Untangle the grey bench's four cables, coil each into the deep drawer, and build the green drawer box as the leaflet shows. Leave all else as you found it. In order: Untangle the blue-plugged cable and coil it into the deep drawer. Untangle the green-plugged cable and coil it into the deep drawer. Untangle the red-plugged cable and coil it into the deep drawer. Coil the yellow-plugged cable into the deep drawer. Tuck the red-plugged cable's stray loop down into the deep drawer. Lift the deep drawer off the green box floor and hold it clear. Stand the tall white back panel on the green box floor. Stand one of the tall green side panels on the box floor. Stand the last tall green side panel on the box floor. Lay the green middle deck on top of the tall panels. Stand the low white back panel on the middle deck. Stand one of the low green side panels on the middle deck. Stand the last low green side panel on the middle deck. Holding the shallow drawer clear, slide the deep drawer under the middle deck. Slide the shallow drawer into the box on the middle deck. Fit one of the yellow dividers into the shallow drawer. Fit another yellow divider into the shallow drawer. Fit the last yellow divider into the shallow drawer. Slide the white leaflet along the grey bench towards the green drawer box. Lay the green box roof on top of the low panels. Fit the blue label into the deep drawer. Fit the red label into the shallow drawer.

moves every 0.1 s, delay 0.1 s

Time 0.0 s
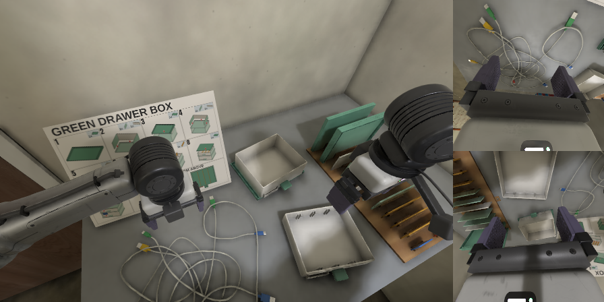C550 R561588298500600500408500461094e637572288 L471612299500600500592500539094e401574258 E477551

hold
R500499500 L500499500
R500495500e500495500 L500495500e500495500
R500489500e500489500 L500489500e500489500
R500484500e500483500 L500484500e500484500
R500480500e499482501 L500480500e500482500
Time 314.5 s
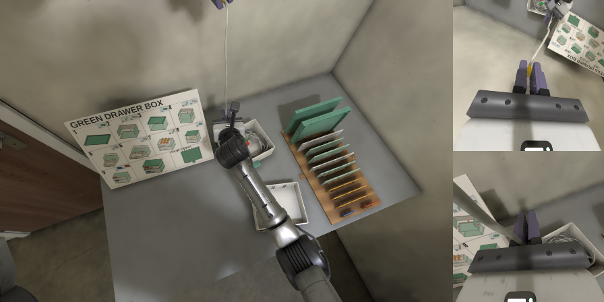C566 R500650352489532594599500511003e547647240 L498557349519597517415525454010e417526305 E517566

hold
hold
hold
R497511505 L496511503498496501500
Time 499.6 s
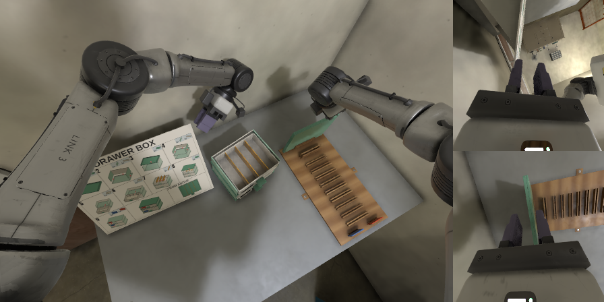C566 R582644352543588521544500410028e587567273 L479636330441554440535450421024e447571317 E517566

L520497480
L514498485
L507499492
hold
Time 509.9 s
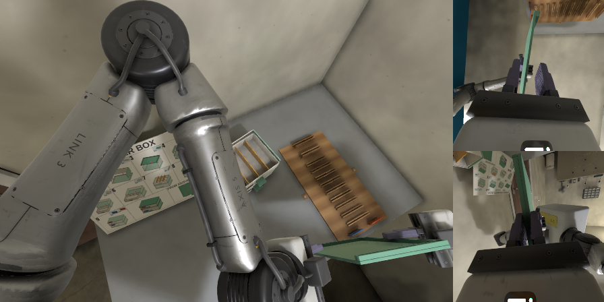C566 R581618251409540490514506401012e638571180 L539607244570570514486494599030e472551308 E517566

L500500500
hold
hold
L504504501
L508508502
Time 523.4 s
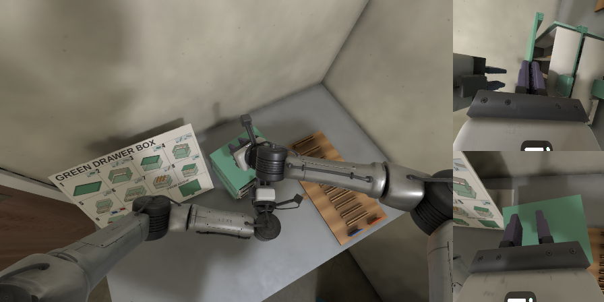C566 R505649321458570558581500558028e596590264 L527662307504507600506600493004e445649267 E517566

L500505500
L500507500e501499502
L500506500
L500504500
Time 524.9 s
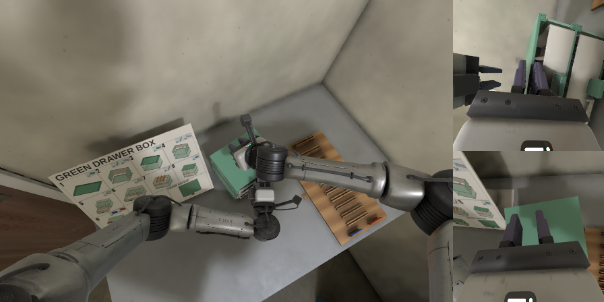C566 R505649321458570558581500558028e596590264 L527665307504507600505600493013e445649267 E517566

L502496498
L503496496
L504498495
L505500493
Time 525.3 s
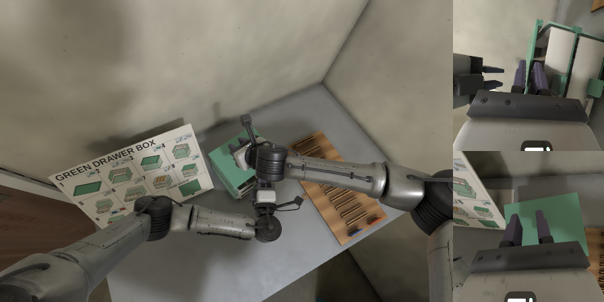C566 R505649322458570558581500558028e596590264 L528664306504507600505600493013e446649267 E517566

L505500493
L505500493
L505500493
L506500491
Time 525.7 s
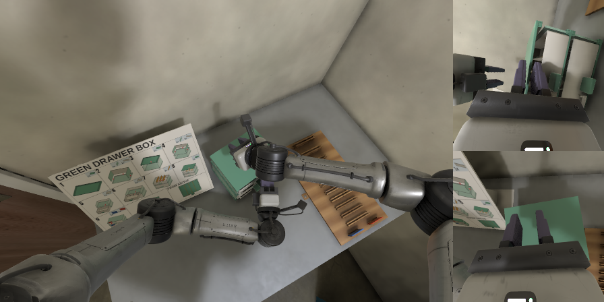C566 R505649322458570558581500558028e596590264 L531664303504507600505600493013e448649266 E517566

L508500488
L510500482
L509501475499501499500
L498503470497502498500
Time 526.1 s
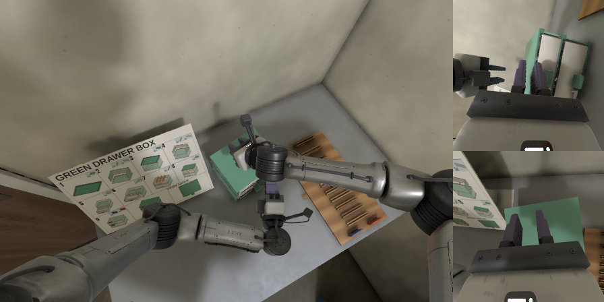C566 R505649322458570558581500558028e596590264 L534664296504507600506600493012e452650262 E517566

L481505469496504497500
L467506470495505496500e460513482
L461507470494505495500e453512480
L460507468494505494500e453507484
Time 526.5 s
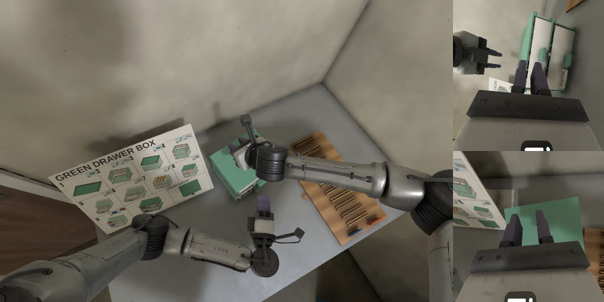C566 R505648322458570558581500558028e596590264 L525666283510514599510598485012e443654255 E517566

R501500500 L460506469494505495500e454503488
L461506470494505495500e455501489
L462507470494505495500e457498489
L468506474495504496500e464496491
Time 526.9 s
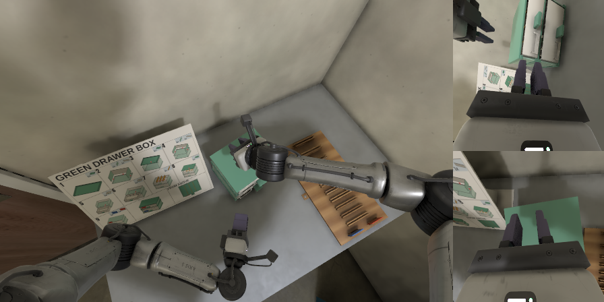C566 R505649321458570558581500558028e596590264 L507669269520522596517595475012e423656249 E517566

L476504482496503497500e474496494
L486503490
L495501496499500499500
hold
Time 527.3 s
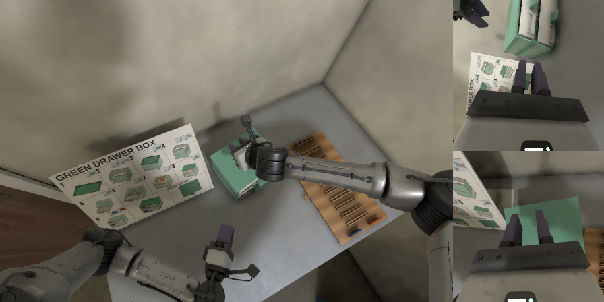C566 R505649321458570558581500558028e596590264 L498671262524526593519593469012e410655246 E517566

L500500500500500500500
hold
R505502497500500500534 L500500500
R514505491
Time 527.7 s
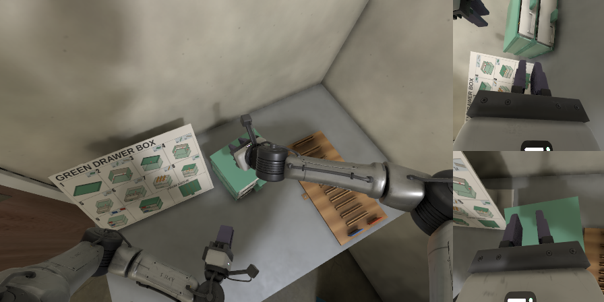C566 R505649321458570558581500558028e596590264 L498671262525526593519593469012e410655246 E517566

R525508483500501500500
R534511477499502500500
R539513474499502500500
R541513473
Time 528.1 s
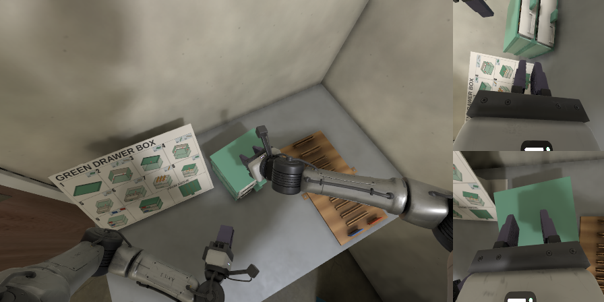C566 R517653313460570559582500557045e604592257 L498671262525526593519593469012e410655246 E517566

R542514472499501499500
R542514473499502499500
R541513473499502500500
R541513472499502500500
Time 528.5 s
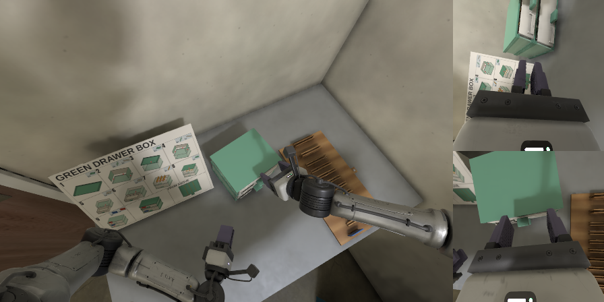C566 R536658301462571559584500555062e618592241 L498670262525526593519593469012e410655246 E517566

R542513473
R542514472499502500500
R541514473
R541514473499502499500
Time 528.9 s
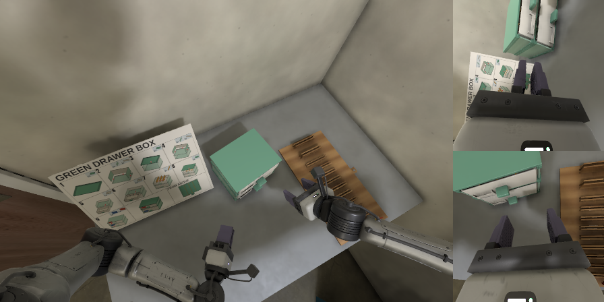C566 R554664289463572559585501552062e628591223 L498670262525526593519593469012e410655246 E517566

R542514473
R542513472500502500500
R542513472500502500500
R542514472499502499500
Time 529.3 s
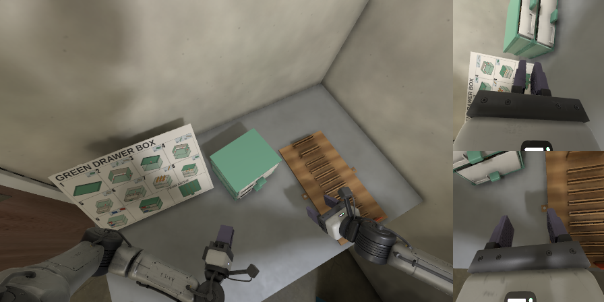C566 R573670277465572560587500550062e634588205 L498671262525526593519593469012e410655246 E517566

R542514473499502499500
R542514473499502500500
R542513473499502500500
R542513473
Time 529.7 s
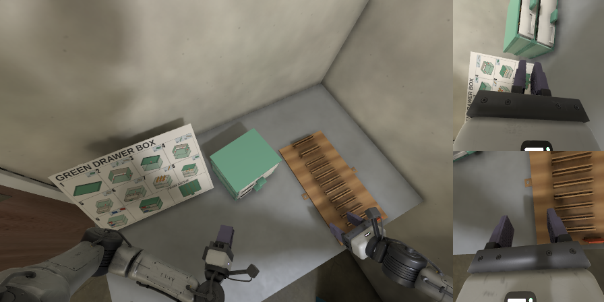C566 R591676265467573560588500548062e636585190 L498670262525526593519593469012e410655246 E517566

R541513473500502499500
R541513473499502499500
R538517477499502499500
R532523487
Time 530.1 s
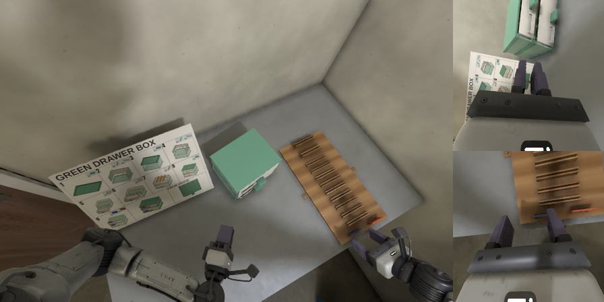C566 R609682253470574560589500545062e636583178 L498670262525526593519593469012e410655246 E517566

R519525495500501500500
R505521506500501500500
R498514508
R498506505
